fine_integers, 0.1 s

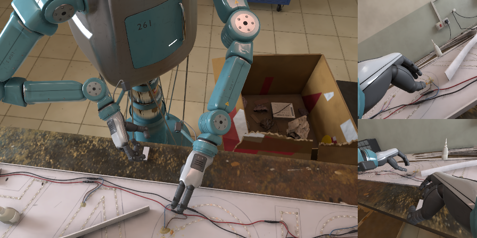R 349 -207 46, 54 54 -64, 71 -70 0, 35, tips 15 13 111, 15 81 112, 6 44 74. L 539 -239 71, 15 -56 -82, -58 62 -53, 19, tips 15 -30 125, 21 -64 126, 4 -65 125. Camera 738 -396 806, -45 35 -82, 61 79 1
34909,-20650,4551,-23863,-9945,-11134,3480,1537,1269,11101,1549,8138,11196,611,4360,7430,53907,-23937,7069,9753,-27897,9335,1946,1520,-2968,12457,2106,-6379,12561,424,-6450,12506

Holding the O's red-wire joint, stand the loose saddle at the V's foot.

34907,-20654,3950,-23859,-9949,-11134,3464,1542,1275,11082,1551,8156,11200,613,4362,7442,53923,-23922,6535,9759,-27876,9384,1957,1538,-2969,12462,2107,-6350,12510,426,-6458,12503
